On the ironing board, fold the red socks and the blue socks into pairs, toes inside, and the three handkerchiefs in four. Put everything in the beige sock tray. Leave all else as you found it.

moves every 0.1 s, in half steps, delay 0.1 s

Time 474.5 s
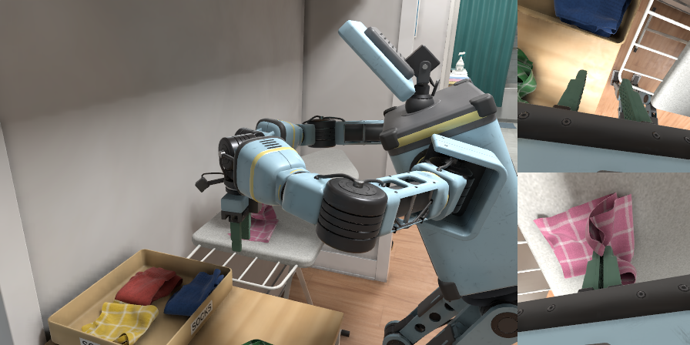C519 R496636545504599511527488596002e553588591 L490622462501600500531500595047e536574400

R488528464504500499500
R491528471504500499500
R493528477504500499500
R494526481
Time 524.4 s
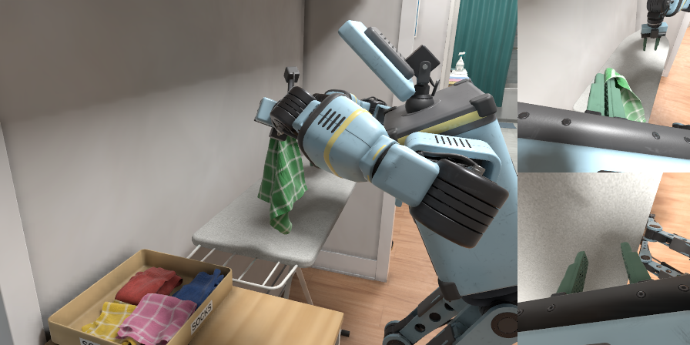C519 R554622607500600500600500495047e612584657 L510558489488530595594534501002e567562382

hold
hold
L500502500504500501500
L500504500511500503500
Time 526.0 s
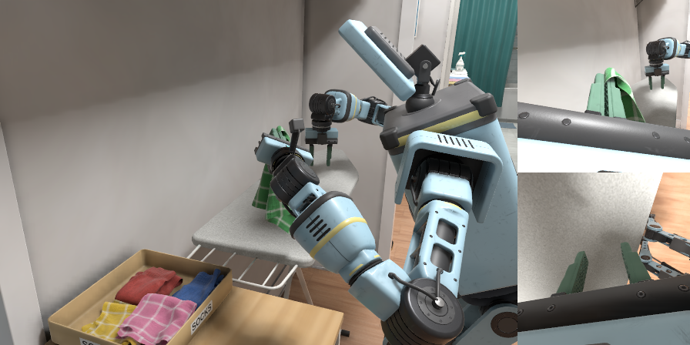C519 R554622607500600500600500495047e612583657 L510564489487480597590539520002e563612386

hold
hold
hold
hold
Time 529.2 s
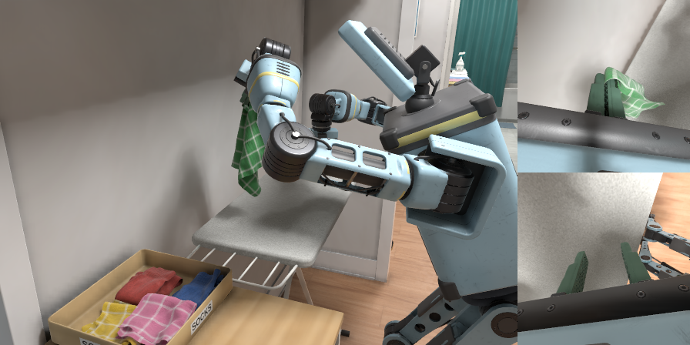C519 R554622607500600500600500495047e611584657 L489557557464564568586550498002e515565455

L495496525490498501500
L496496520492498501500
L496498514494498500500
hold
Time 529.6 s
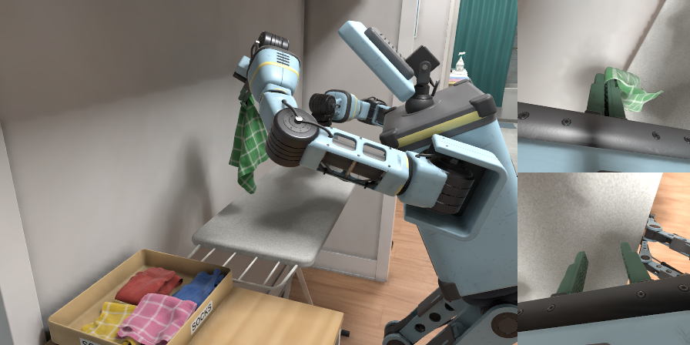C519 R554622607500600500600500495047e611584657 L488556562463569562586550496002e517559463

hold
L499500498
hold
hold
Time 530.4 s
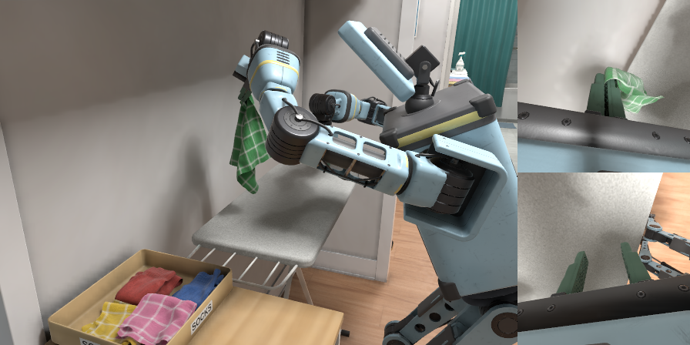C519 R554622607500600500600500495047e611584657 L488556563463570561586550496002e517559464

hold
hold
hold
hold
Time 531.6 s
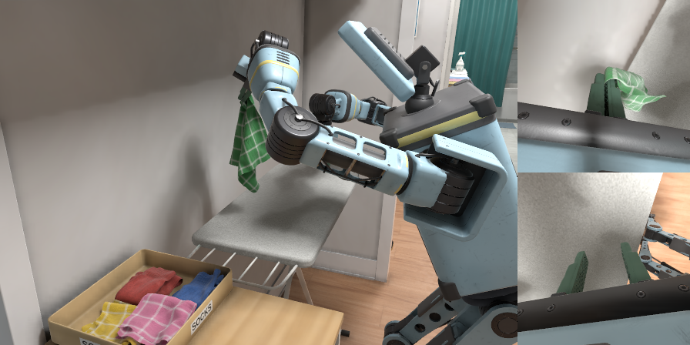C519 R554622607500600500600500495047e611584657 L488556562463570561586550496002e517559464

hold
hold
hold
hold
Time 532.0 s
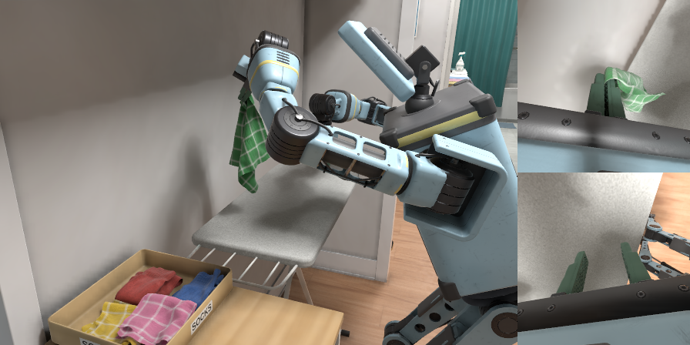C519 R554622607500600500600500495047e611584657 L488556563463570561586550496002e517559464

hold
R497498497496504501500
R494496494494506502500
R493494492492506502500
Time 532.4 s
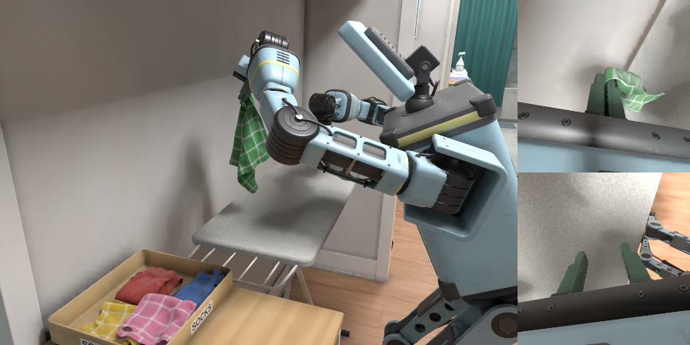C519 R554622606499600498600501493047e612584657 L488556563463570561586550496002e517559464

R493494490490506503500
R492492488490508503500
R490492488489508506503
R488490487487508506500
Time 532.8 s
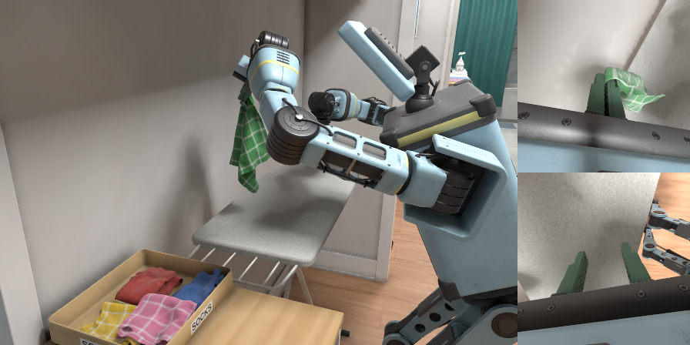C519 R552620604497600491599502488047e612584657 L488556563463570561586550496002e517559464

R487490485487510506500
R486488483485512507500
R483486480483514507500
R481484479482516508500
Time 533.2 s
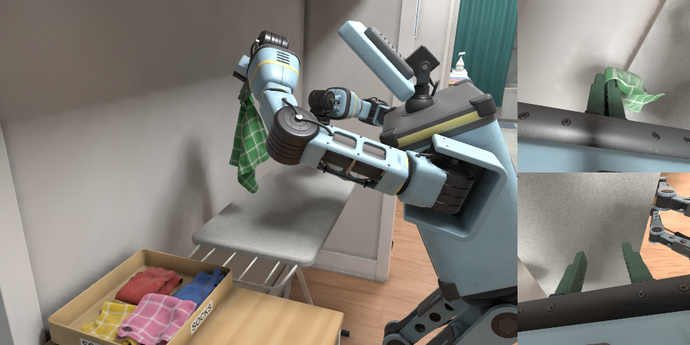C519 R549618600490598481598506479050e613584658 L488556563463570561586550496002e517559464

R480484477480516509500
R479482475476518510500
R477482474476518510503
R474478472474520510500
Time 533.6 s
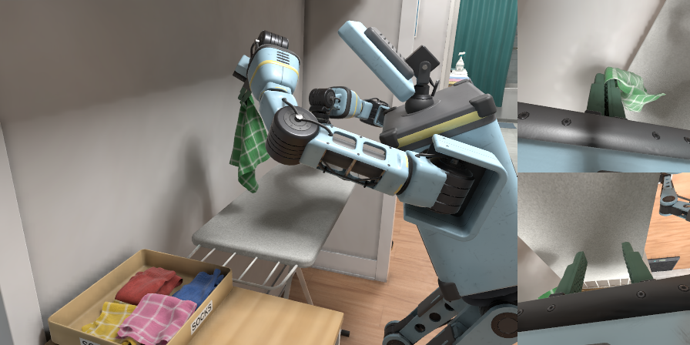C519 R545614595480592467594508466050e614585658 L488556563463570561586550496002e517559464

R474478472474520510500
R474478472473522513500
R473476473473522513500
R473476473472522511500
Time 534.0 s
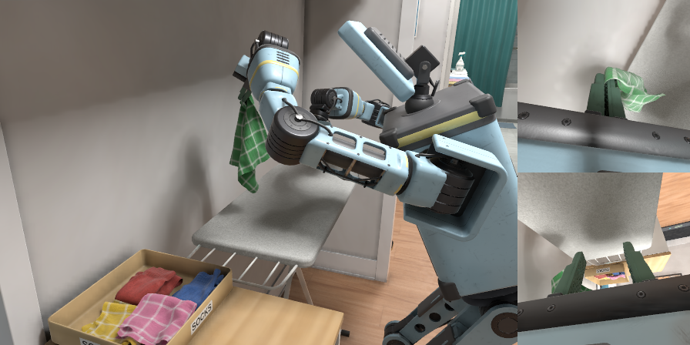C519 R539609589466582454586507449053e617587658 L488556562463570561586550496002e517559464

R472474471472522511503e509498501
R472474471473522513500e509500501
R473474475473520513500
R476478476474520510500
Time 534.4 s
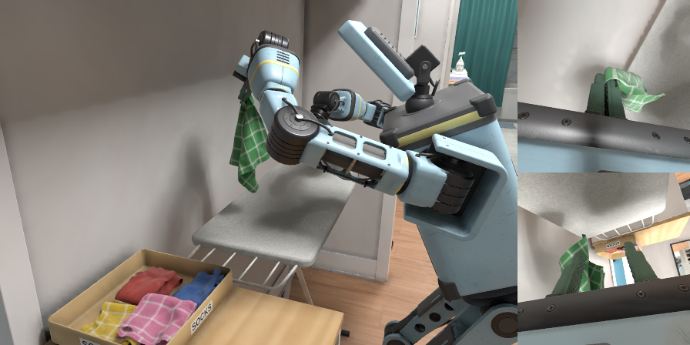C519 R532603583451567444576502435056e618587659 L488556562463570561586550496002e517559464

R476478478476520510500
R476478478478518511500
R479480479478516511503
R480480483480516509500
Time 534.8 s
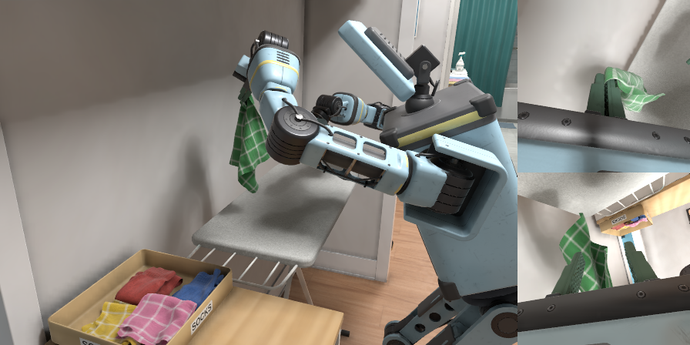C519 R527598578438553441566494425056e618589659 L488556562463570561586550496002e517559464

R483482485482514508500
R485484486483512507500
R486486488485512507500
R486488490487510506500
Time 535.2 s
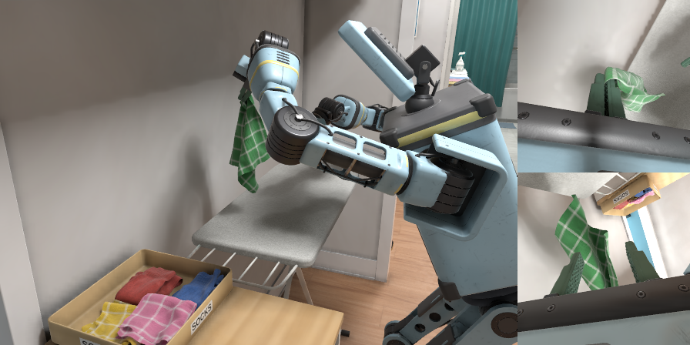C519 R524594575430541442559487420059e617591658 L488556563463570561586550496002e517559464

R489492491489510504500
R489492493490508503500
R492490494491506505500
R492492494493506504500
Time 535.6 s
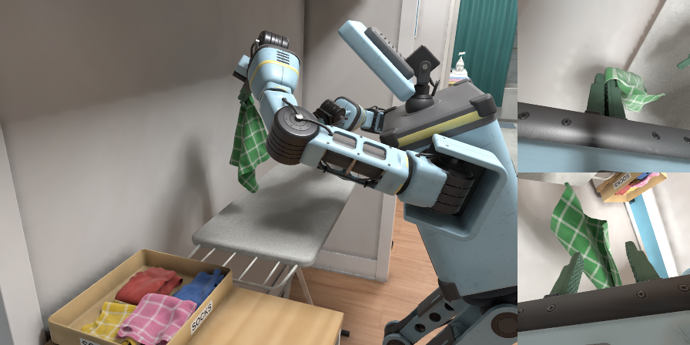C519 R521592572425534443554482418059e615593658 L488556562463570561586550496002e517559464

R494494495492506502500
R497496497
hold
hold
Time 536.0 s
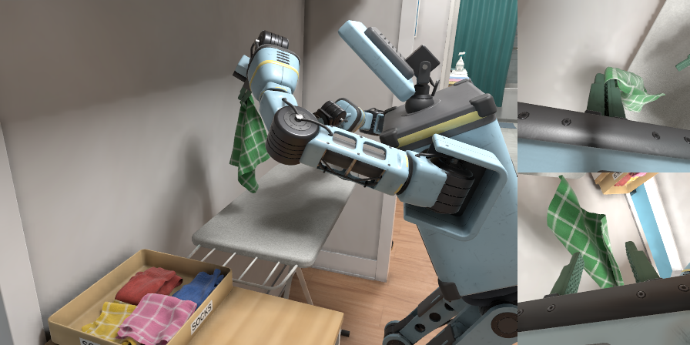C519 R520591572423530444552479417059e614595657 L488556563463570561586550496002e517559464

hold
R492502496500500500496
R484506490500502500488e482502495
R476510483
R471512480500500500491
R466514477
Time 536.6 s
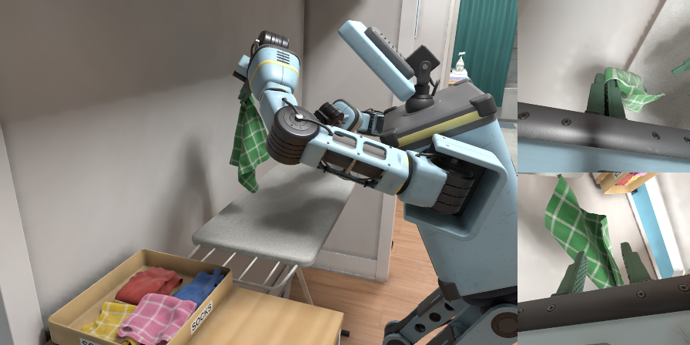C519 R517592569422530445551480417047e610596656 L488556563463570561586550496002e517559464

R462514474500500500492
R465514475
R468512479500500500496
R476510483
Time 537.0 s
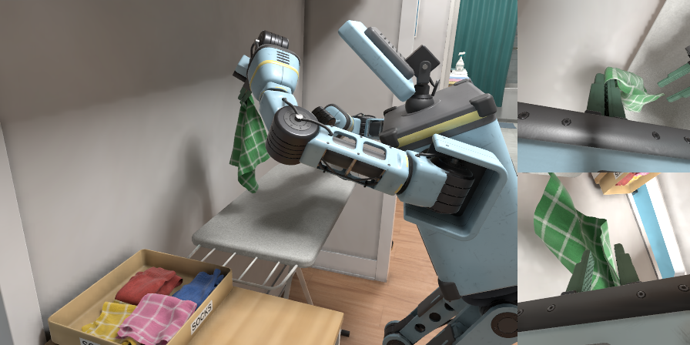C519 R509595564422530445551480417030e600599651 L488556563463570561586550496002e517559464

R481506487
R490504495
hold
hold
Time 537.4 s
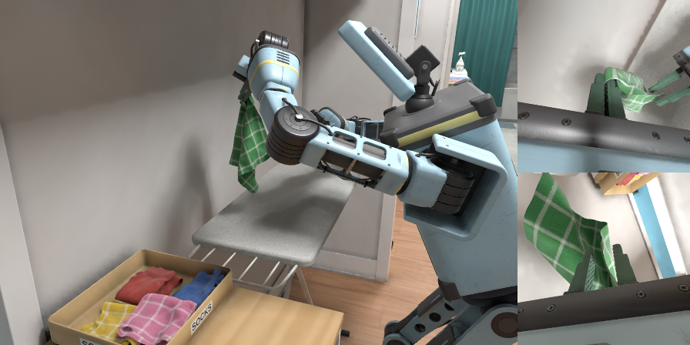C519 R505597561422530445552480417026e596601649 L488556562463570561586550496002e517559464

R500498500500500500486
hold
R500500500
hold
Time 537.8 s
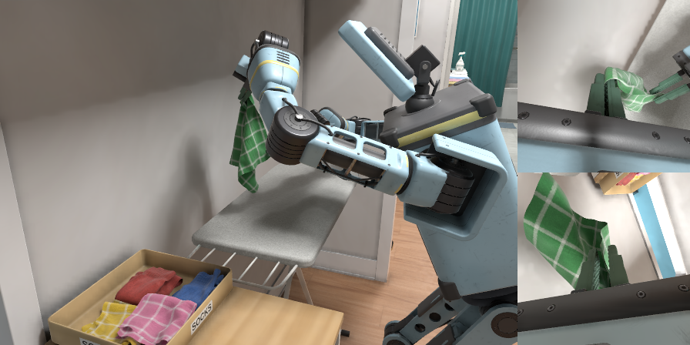C519 R505597561422530445551480417012e596601649 L488556563463570561586550496002e517559464

R500500500500500500488
hold
R500500500
hold
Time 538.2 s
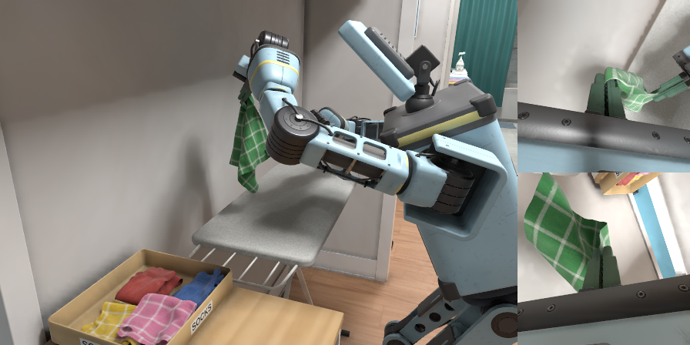C519 R505597561422530445551480417002e596601649 L488556563463570561586550496002e517559464

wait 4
R504496505504498499500 L501500497
R509492508508498498500e505474509 L503500495497500499500
R509492510510496497500 L502502493496502499500
R511492509509494495500 L504502492494502500500
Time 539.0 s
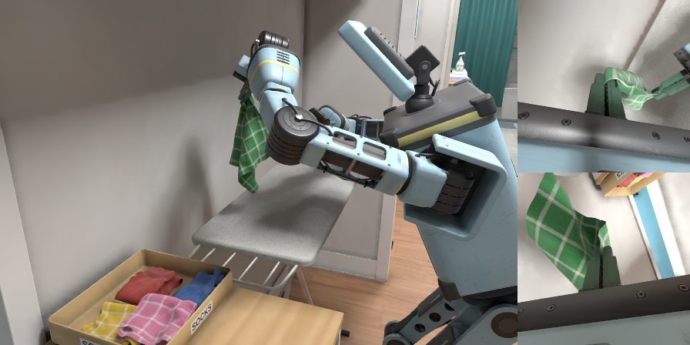C519 R506596562423532445552482417002e597599650 L488556562463570561587550495002e517559464

R509490510511494494500 L506502492493500498500
R512490511513496494500 L507502489493500498500
R515488514515494493500 L507502487493502498500
R517484515517492493500 L508502485493502498500
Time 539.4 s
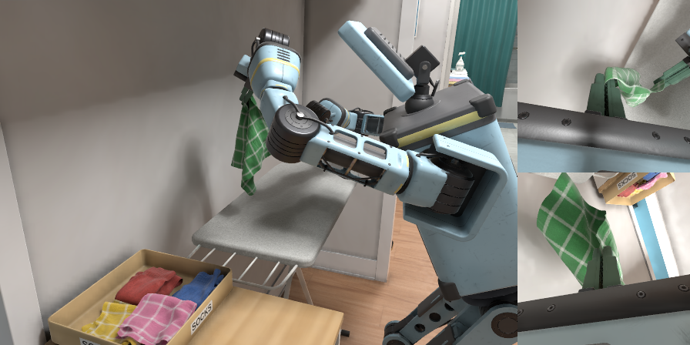C519 R508594564427540445554486417002e598593651 L489556560464573558587549492002e518558464

R518484517520492490500 L510504484491502497500
R521484519522490489500 L511506482489502497500
R523484520524490488500 L514506479489502497500
R525484519525488488500 L516508478487502498500
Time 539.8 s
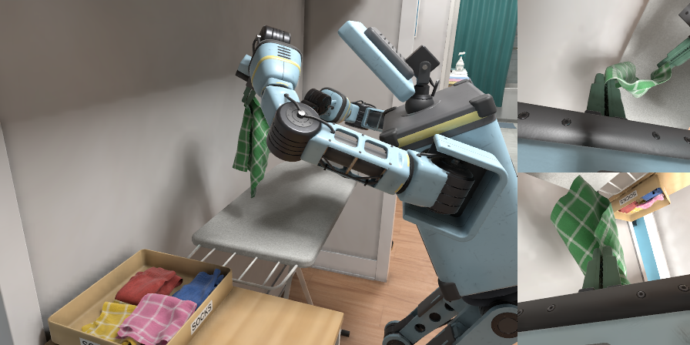C519 R512591568433553447559494419002e598586652 L491557556466578553588546488002e518556463

R526484517527488487500e494458495 L517510476486502496500
R528484516529488486500 L519512475486502496500
R528486514531486486500 L523512472486502496500
R529490512531486486500 L524512469484502497500
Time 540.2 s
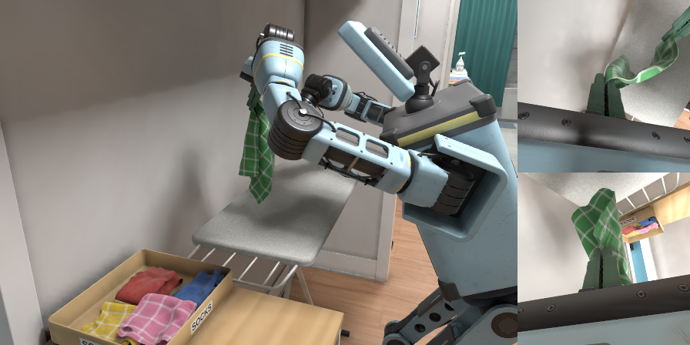C519 R518587573443569455566504425002e598577651 L495559551469583546589543482002e518555462

R528492508531486486500 L524516469482504495500
R527492506531486486500 L526520471482504495500
R525492507531488486500 L528526470482504495500e501496489
R527494504529488486500 L528530470482502495500e505486482
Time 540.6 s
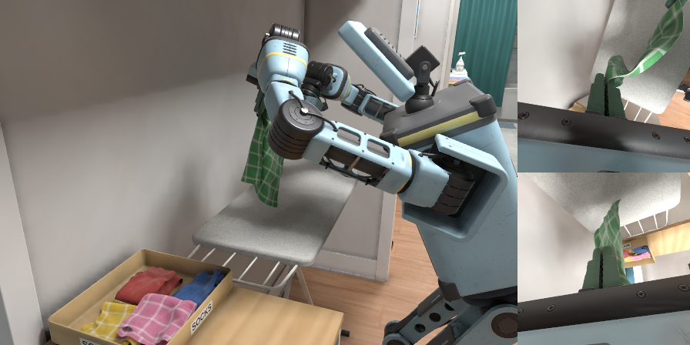C519 R524585575456584468574514434002e593570648 L501563544473589535589537475002e519555460

R525494505527488487500 L528532470484502495500e505486477
R525496505527488487500 L529536472484502495500e503494482
R522494503525488488500 L527534473486502496500e503494482
R521496502522490489500 L526534475486502496500e505490477
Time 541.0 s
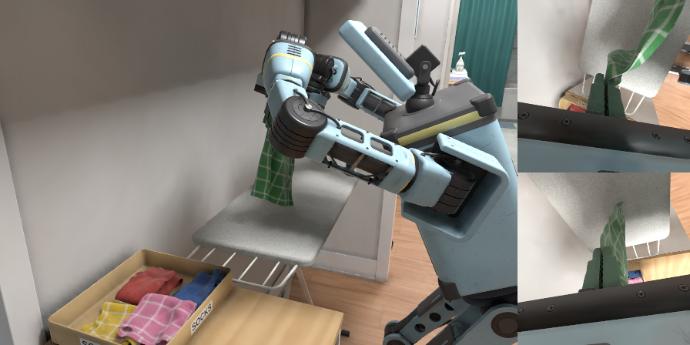C519 R530584576467593484581519445002e589563643 L507570538476594524590531469002e519552456

R519498500520492491500 L522532478488502495500e503494484
R517498501518492492500 L521528481489502497500
R515498501515494493500e493480485 L520528483491502497500
R513500500513494494500e498476488 L518526484492502496500
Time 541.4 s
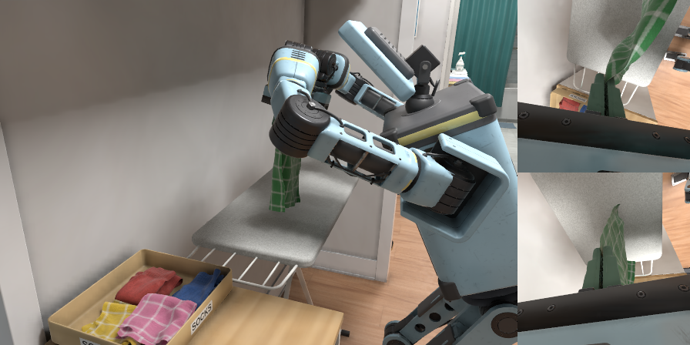C519 R534583576475597497586521454002e586558640 L512577533478596515590526465002e520551453

R510498499511494494500e500474487 L514520485493502498500
R510498499511496494500e503474489 L513516488494502500500e504490492
R508502499509496495500e501478491 L513518489493500498500e508486491
R506500500508496498500e504480492 L510512491496500499500e506486492
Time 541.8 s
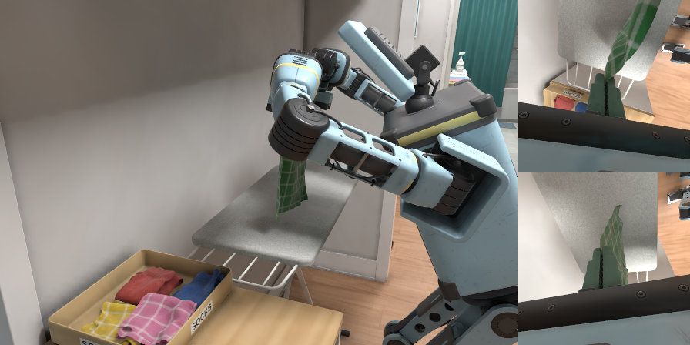C519 R537583576479598505589521459002e586553637 L516582529480597510590522462002e520552451

R504500501 L505510496e503496495
L502502499
L500500500499500498500
R500500500 L500498500
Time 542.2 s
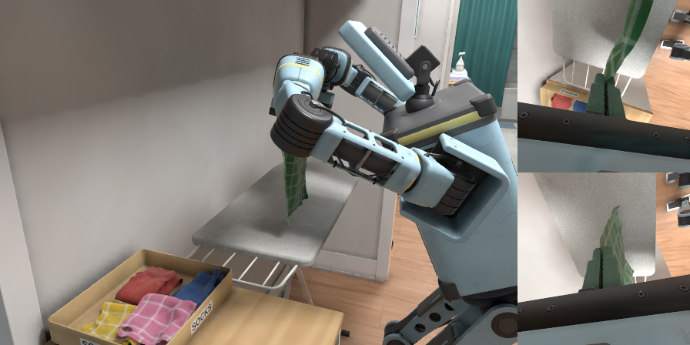C519 R538583576480598508590521461002e587550636 L517584528480598508590521462002e521550450

hold
hold
hold
hold
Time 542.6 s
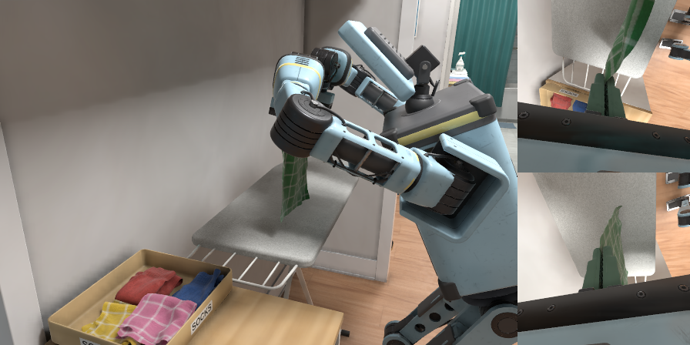C519 R538583576480598508590521461002e587550636 L517584528481598508590521462002e521550450

hold
hold
hold
hold
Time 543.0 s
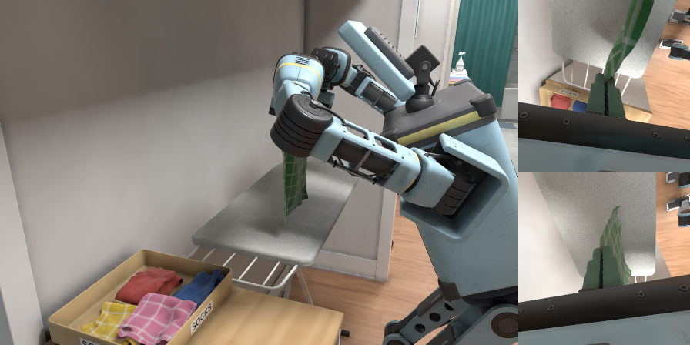C519 R538583576480598508590521461002e587550636 L517584528481598508590521462002e521550450

hold
hold
hold
hold
